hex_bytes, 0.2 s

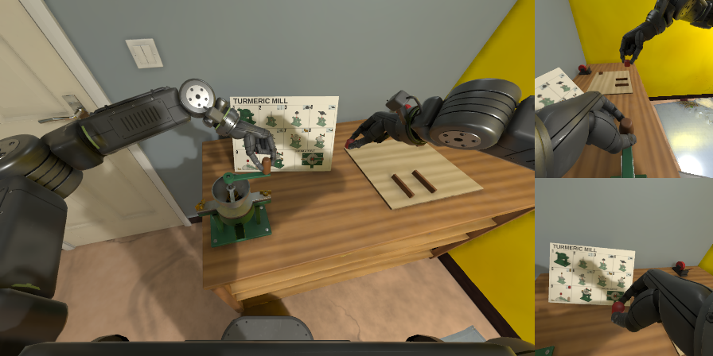R 201 272 350, -51 84 19, 33 -1 94, 7, tips 13 25 104, 13 52 105, 6 38 53, -8 36 46, -19 35 42. L -3 317 320, 29 80 -52, -87 -1 -50, 8, tips 13 -25 104, 13 -54 105, 6 -38 52, -9 -36 47, -18 -35 43. Base. Head 0 49. Camera 598, 0 76 65, 100 0 0

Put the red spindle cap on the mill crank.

800800800800800800FFF800800800800800800800800800800800800800800800809802812800800800FFF800800800800800800800800800800800800800800800800800800800800
